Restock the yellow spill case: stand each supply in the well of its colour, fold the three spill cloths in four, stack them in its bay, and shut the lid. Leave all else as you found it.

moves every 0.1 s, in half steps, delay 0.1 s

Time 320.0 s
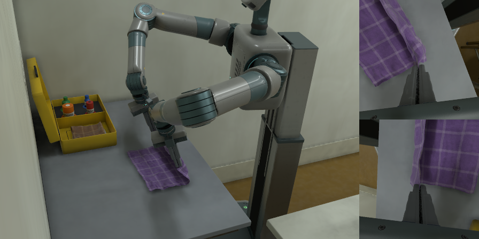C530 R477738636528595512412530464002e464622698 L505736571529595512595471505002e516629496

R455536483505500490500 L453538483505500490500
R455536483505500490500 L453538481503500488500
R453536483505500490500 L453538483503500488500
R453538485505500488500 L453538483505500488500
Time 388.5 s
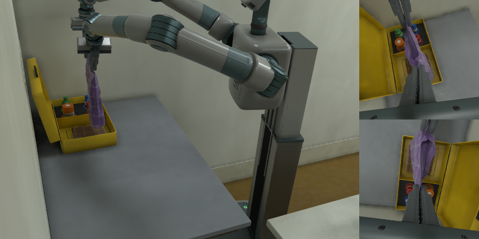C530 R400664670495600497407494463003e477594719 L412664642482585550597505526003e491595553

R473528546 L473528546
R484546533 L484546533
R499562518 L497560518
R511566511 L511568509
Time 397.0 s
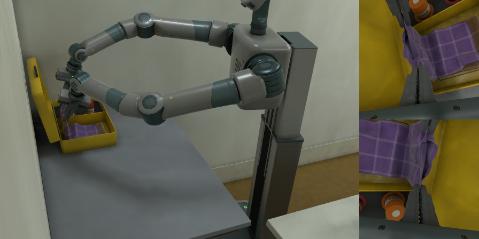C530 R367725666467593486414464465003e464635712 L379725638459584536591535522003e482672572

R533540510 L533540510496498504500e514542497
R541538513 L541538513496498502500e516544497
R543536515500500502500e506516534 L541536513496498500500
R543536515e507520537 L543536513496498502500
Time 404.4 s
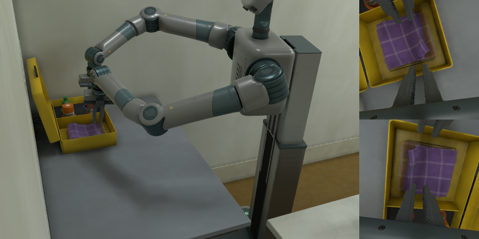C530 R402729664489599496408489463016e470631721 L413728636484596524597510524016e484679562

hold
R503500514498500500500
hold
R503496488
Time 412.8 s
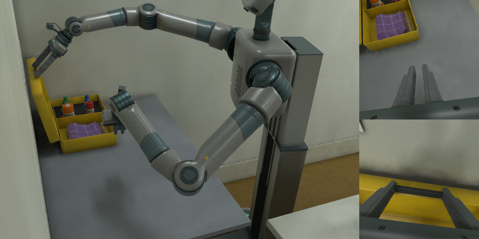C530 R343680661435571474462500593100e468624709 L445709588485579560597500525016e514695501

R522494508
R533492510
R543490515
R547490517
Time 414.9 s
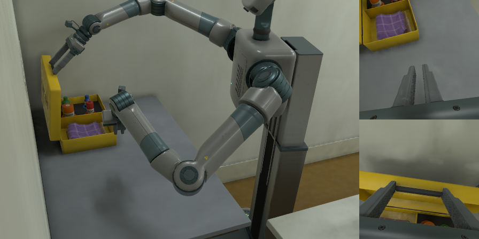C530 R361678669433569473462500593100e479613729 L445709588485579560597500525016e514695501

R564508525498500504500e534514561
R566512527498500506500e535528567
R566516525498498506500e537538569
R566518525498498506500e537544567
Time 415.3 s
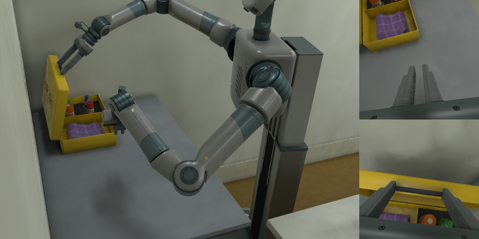C530 R369680672431567473463500593100e485613739 L445709588485579560597500525016e514695501

R564522525498498506500e538538561
R564524525497498508500
R562528525495498508500
R561530522495498510500
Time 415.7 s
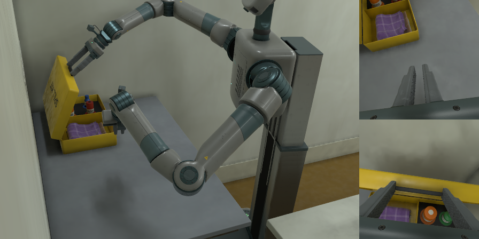C530 R379683676428563471463500593100e492620750 L445709588485579560597500525016e514695501

R559532522495498510500
R557534522495498512500
R555538520495498512500
R553540520495498514500
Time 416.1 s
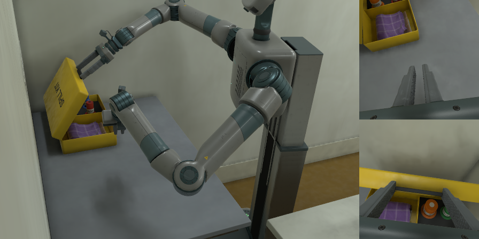C530 R389688680424557470463500593100e499629760 L445709588485579560597500525016e514695501

R553542520495498514500e538554535
R549544520495498514500e538554533 Le500504506
R545542517495498512500e534550527 Le498504506
R537538513495498510500e531552520
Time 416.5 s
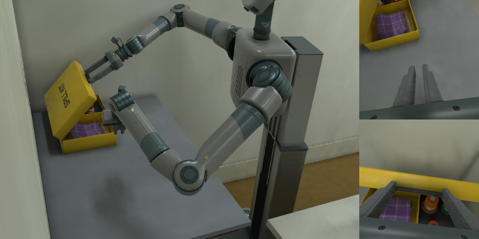C530 R397695683419549468463500593100e506638767 L445709588485579560597500525016e514695501

R531534508495498508500e529558518
R526528506498498506500e529574514
R524526504498498506500e531582512
R520524503498498506500e531584508
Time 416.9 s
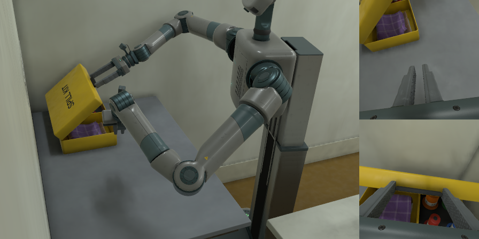C530 R402700686416544467463500593100e512648771 L445709588485579560597500525016e514696501

R518522503498498506500e532584504
R516520501498498506500e532586500
R516520501498498506500e536588499
R516522501498498506500e536590495
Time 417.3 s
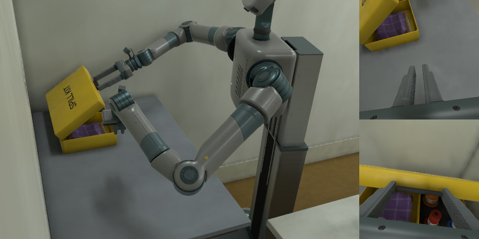C530 R405704687415540466463500593100e518662772 L445709588485579560597500525016e514696501

R518526501498498506500e541596491
R518526501498498506500e543596487
R518528501498498506500e545596483
R518534501495498508500e552606474
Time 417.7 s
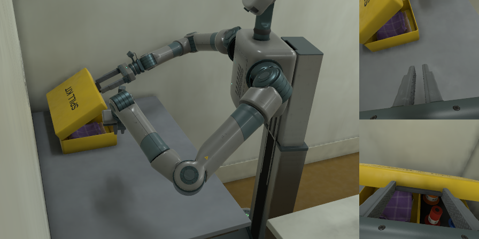C530 R408708688414537466463500593100e526677772 L445709588485579560597500525016e514696501

R522542504495498510500e563616466
R524550504493498512500e571626457
R524556504493498514500e574624449
R522560504493498514500e572614445
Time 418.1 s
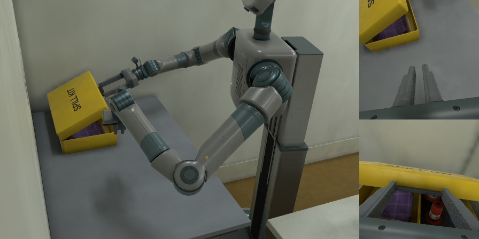C530 R411714690412531465463499593100e536695767 L445709588485579560597500525016e514696501

R520564503493498514500e566600443
R518564503493498514500e560586442
R514566501491500513500
R510558501493500512500
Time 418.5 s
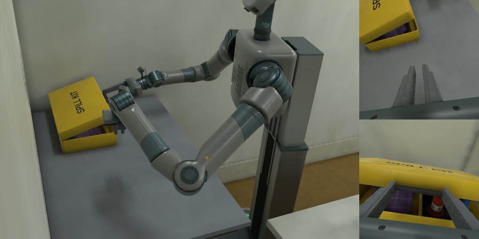C530 R415724691410523464462499593100e549713758 L445709588485579560597500525016e514696501

R508548499493500510500
R504530498
R500516496498500504500
R500504496
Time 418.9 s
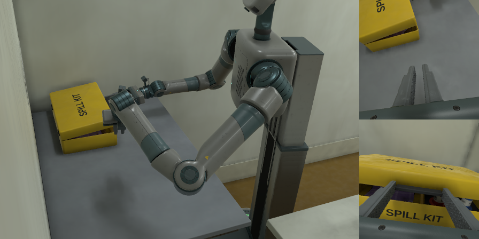C530 R416733692409516463462500593100e555720752 L445709588485579560597500525016e514696501

hold
hold
R500500496500500500490e497508490
R502502496498500502500e501512488
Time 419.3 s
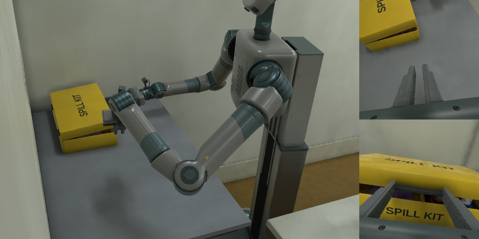C530 R417734692408515463462500593100e556721751 L445709588485579560597500525016e514696501

R504506498e505514486
R506508498e505512486
R506510498498500502500
R506512498498498504500
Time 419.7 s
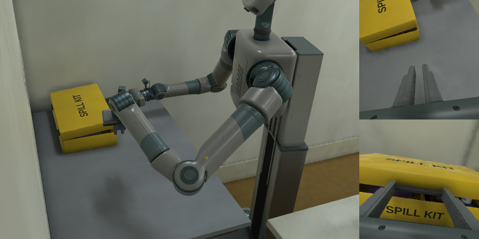C530 R417735692408514463463500593100e557723749 L445709588485579560597500525016e514696501

R506512498
R506512498498500504500
R506512498
R504514498498500502500
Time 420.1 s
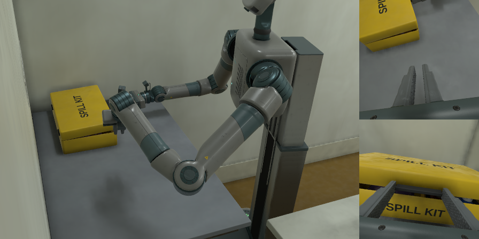C530 R417737692408512463462500593100e558724748 L445709588485579560597500525016e514696501

R504512498e501510490
R504512498
hold
R504508498500500498500
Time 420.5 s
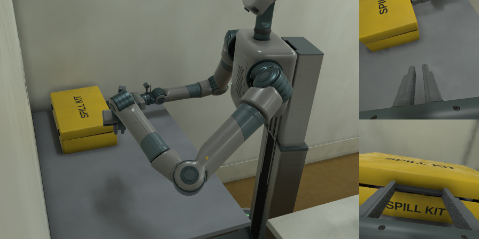C530 R417739692408510463462500593100e559726746 L445709588485579560597500525016e514696501

hold
hold
hold
R504506498
R504508498
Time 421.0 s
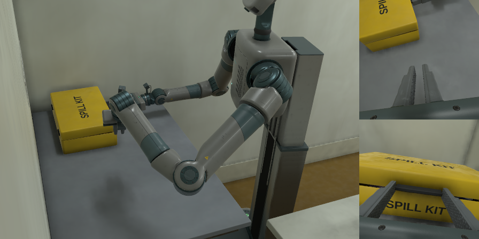C530 R417739692408510463463500593100e559726746 L445709588485579560597500525016e514696501

hold
R504508498
hold
hold
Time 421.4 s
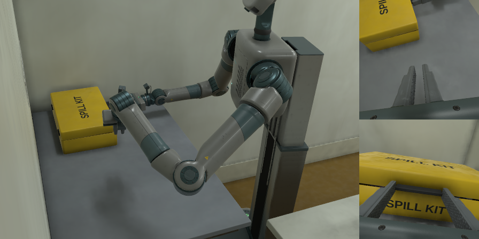C530 R417740692408510463463500593100e559727746 L445709588485579560597500525016e514696501

hold
R502506498
R502508498
hold
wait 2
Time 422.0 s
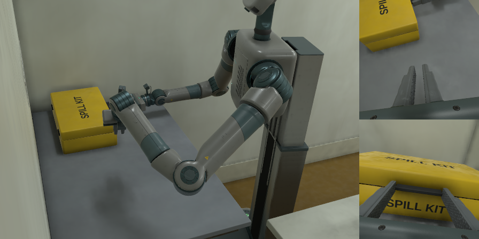C530 R417740692408510463463500593100e559727746 L445709588485579560597500525016e514696501

hold
R504508498
R504510498
hold
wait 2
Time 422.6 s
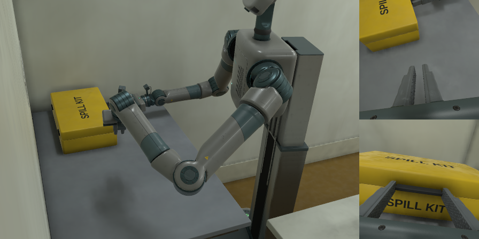C530 R417741692408509463463500593100e559727745 L445709588485579560597500525016e514696501

R502504498
R502502498
R502500498
R502498498
R504496498
hold
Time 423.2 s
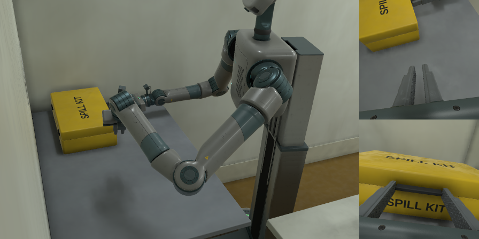C530 R417741692408510463463500593100e559727746 L445709588485579560597500525016e514696501

hold
hold
hold
R502494498
Re498504494
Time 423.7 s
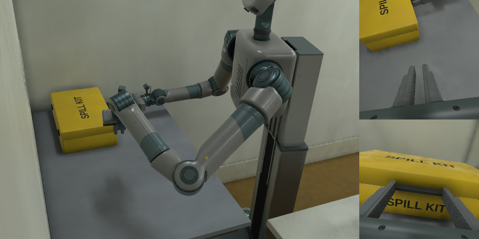C530 R417741692408511463462500593100e559726746 L445709588485579560597500525016e514696501

hold
hold
hold
hold
